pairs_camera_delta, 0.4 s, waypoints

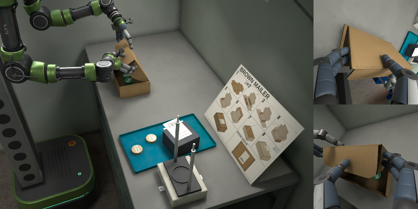R -141 -208 1497, 55 -8 83, 61 73 -33, 76, tips 0 -47 145, 12 47 146, -12 46 147. L -157 -309 1618, 30 88 37, 49 19 -85, 75, tips 0 47 145, 12 -46 146, -12 -46 147. Base. Camera 1814, 0 -75 -66

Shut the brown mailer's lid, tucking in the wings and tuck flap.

R: position x=-21 y=+25 z=+10 rotation rx=-9.7 ry=+2.8 rz=-11.0 grip=-1 thumb thumb_x=+0 thumb_y=+0 thumb_z=+0 index index_x=+0 index_y=-3 index_z=+1 middle middle_x=+0 middle_y=-2 middle_z=+0 | L: position x=-16 y=+12 z=-3 rotation rx=+17.0 ry=+11.6 rz=+2.6 grip=-1 thumb thumb_x=+0 thumb_y=+0 thumb_z=+0 index index_x=+0 index_y=+0 index_z=+0 middle middle_x=+0 middle_y=+3 middle_z=+0 | base forward=+0 left=+0 turn_left=+0.0
